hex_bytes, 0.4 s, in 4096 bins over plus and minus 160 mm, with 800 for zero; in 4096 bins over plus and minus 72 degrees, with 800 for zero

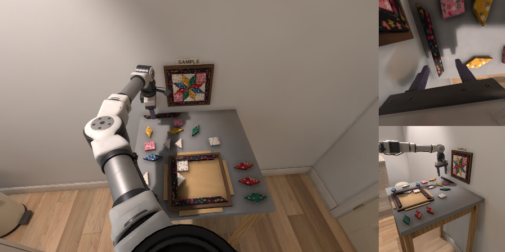R -181 584 671, 0 100 9, 11 9 -99, 64. Base. Head -4 46. Camera 642, 0 72 70, 100 0 0

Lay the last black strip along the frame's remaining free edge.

8F58339CA8017F38006A2800800800800800
